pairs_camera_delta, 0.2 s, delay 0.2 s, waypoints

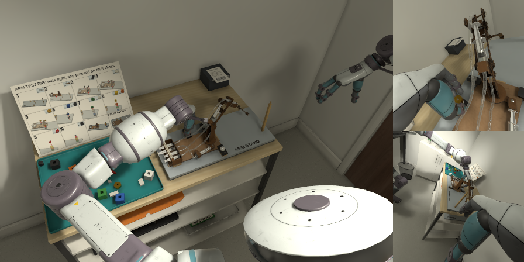R 576 -131 1209, -4 67 75, -100 -2 -4, 119, tips 21 -14 152, 30 130 154, 6 130 155. L -37 -8 1286, -2 67 74, -11 74 -67, 25, tips 23 -34 153, 34 -79 154, 9 -80 154. Base. Camera 1015, 4 -67 -75

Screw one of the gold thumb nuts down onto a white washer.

R: position x=+0 y=+0 z=+0 thumb thumb_x=+0 thumb_y=+0 thumb_z=+0 index index_x=+0 index_y=+0 index_z=+0 middle middle_x=+0 middle_y=+0 middle_z=+0 | L: position x=+0 y=+1 z=+1 rotation rx=+0.3 ry=-0.1 rz=+0.8 grip=-13 thumb thumb_x=+0 thumb_y=-14 thumb_z=-3 index index_x=-1 index_y=+6 index_z=-1 middle middle_x=-1 middle_y=+6 middle_z=-2 | base forward=+0 left=+0 turn_left=+0.0
